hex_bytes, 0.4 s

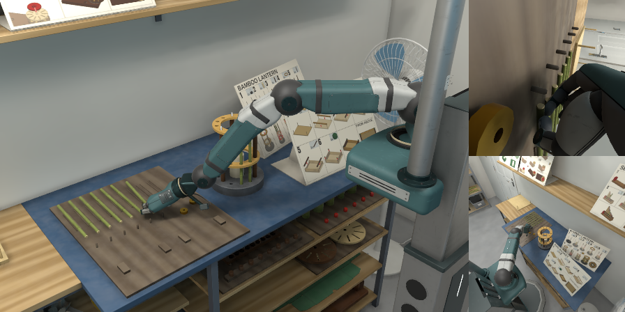R -287 897 1285, -50 63 59, -76 0 -65, 0, tips 16 37 106, 19 55 109, 7 43 65. Base. Camera 1764, -1 48 88, 100 2 0

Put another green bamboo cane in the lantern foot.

800800800800800800EEE7E873A8417D88D48368017F981E800800800
